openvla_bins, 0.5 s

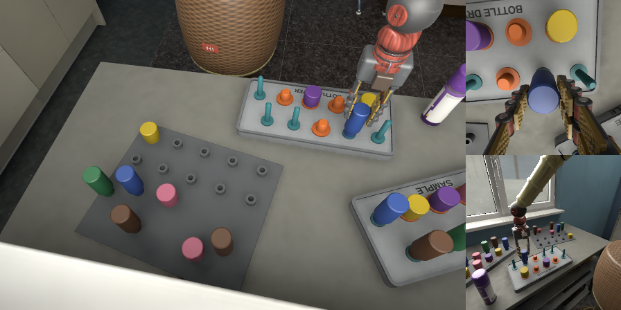R 311 -103 736, 4 51 86, 96 21 -18, 42. Base. Camera 711, -4 -51 -86

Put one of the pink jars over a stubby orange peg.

128 128 128 128 128 128 106 128 128 128
